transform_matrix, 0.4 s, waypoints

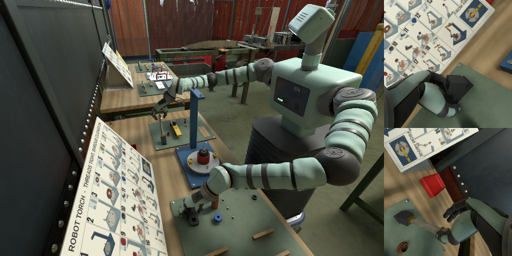R 667 -275 147, 0 -26 -97, 100 2 0, 30, tips 13 18 104, 20 60 105, 5 61 105. L 650 217 13, 0 0 -100, -100 8 0, 38, tips 13 -15 104, 20 -66 105, 5 -65 105. Base. Camera 781 569 624, -28 -79 -55, -95 32 1
right matrix: -0.020 1.000 0.001 0.667 0.966 0.020 -0.256 -0.275 -0.256 -0.004 -0.967 0.147; gripper: 0.030; thumb: 0.013 0.018 0.104; index: 0.020 0.060 0.105; middle: 0.005 0.061 0.105
left matrix: -0.082 -0.997 -0.002 0.650 -0.997 0.082 -0.002 0.217 0.002 0.002 -1.000 0.013; gripper: 0.038; thumb: 0.013 -0.015 0.104; index: 0.020 -0.066 0.105; middle: 0.005 -0.065 0.105
base: 0.000 0.000 0.000

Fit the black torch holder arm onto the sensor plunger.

right matrix: -0.020 1.000 0.001 0.667 0.967 0.020 -0.256 -0.275 -0.256 -0.004 -0.967 0.147; gripper: 0.029
left matrix: -0.081 -0.997 0.000 0.650 -0.997 0.081 -0.004 0.217 0.004 0.000 -1.000 0.012; gripper: 0.037; thumb: 0.013 -0.016 0.104; index: 0.020 -0.064 0.105; middle: 0.005 -0.064 0.105
